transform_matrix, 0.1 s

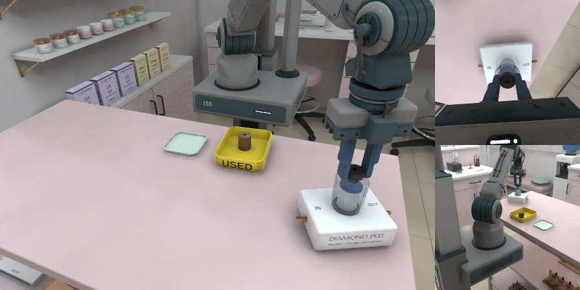R 581 403 134, 0 0 -100, -45 89 0, 28. Base. Camera 1031 366 445, -76 -36 -54, -40 92 -4
matrix: -0.891 -0.454 0.003 0.581 -0.454 0.891 0.003 0.403 -0.004 0.001 -1.000 0.134; gripper: 0.028
base: 0.000 0.000 0.000

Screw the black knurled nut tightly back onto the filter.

matrix: -0.999 0.035 0.004 0.581 0.035 0.999 0.001 0.403 -0.004 0.001 -1.000 0.133; gripper: 0.000
